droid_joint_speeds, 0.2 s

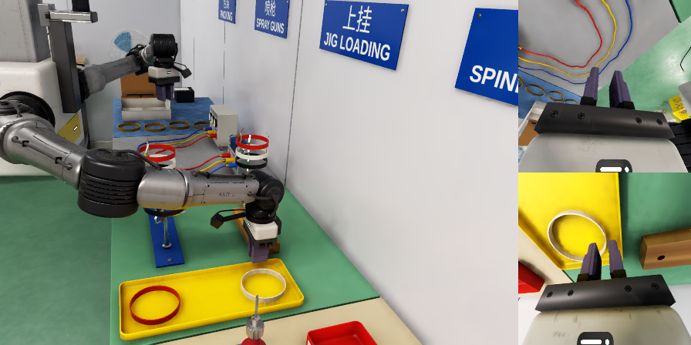R joints 90 50 -106 80 93 -75 -160, 591 -371 64, 0 0 -100, -17 99 0, 16. L joints 98 63 -71 135 112 -105 25, 340 260 289, 0 -1 -100, -77 -64 0, 20. Torso joints 318. Camera 447 -1135 623, 16 90 -41, 99 -15 6

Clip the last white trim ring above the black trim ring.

[-0.05, -0.01, 0.00, -0.02, -0.02, 0.05, 0.00, 0.83, 0.00, 0.00, 0.00, 0.00, 0.00, 0.00, 0.00, 0.78, -0.001]
